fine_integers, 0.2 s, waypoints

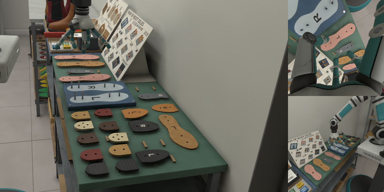R 419 263 167, 0 -1 -100, -14 99 -1, 69, tips 0 -43 146, 113 -37 129, 25 34 147, -25 34 147, -113 -36 129. Base. Camera 393 -1233 641, 19 89 -42, 98 -18 8
41888,26319,16734,2254,-31304,119,6867,0,-4250,14621,11292,-3675,12853,2504,3402,14661,-2506,3402,14661,-11305,-3649,12869,0,0,0

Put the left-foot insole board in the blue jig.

41787,28505,12024,2414,-31278,-1,6971,0,-4238,14607,11220,-3617,12987,2550,3428,14695,-2552,3429,14694,-11347,-3650,12939,-3,-9,1
